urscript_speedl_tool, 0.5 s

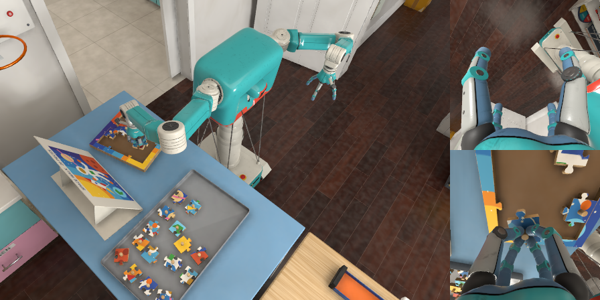R -336 1187 869, -1 100 0, 91 1 41, 7, tips 0 -11 123, 11 0 123, 0 9 123, -9 0 123. L 516 1066 1120, 0 100 0, -65 0 -76, 126, tips 0 73 123, 73 0 123, 0 -73 123, -73 0 123. Base. Camera 1277, 4 82 58, 100 -5 0

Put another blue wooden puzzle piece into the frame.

speedl(in_tool([0.116, 0.051, 0.019, -0.01, 0.01, 0.37]), a=5) # right
rq_move(255) # right
set_thumb([0.000, 0.000, 0.000]) # right
set_index([0.000, 0.000, 0.000]) # right
set_middle([0.002, -0.002, -0.002]) # right
set_ring([0.000, 0.000, 0.000]) # right
speedl(in_tool([0.000, 0.000, 0.000, 0.00, 0.00, 0.00]), a=5) # left
rq_move(0) # left
set_thumb([0.000, 0.000, 0.000]) # left
set_index([0.000, 0.000, 0.000]) # left
set_middle([0.000, 0.000, 0.000]) # left
set_ring([0.000, 0.000, 0.000]) # left
set_base([0.000, 0.000, 0.000])
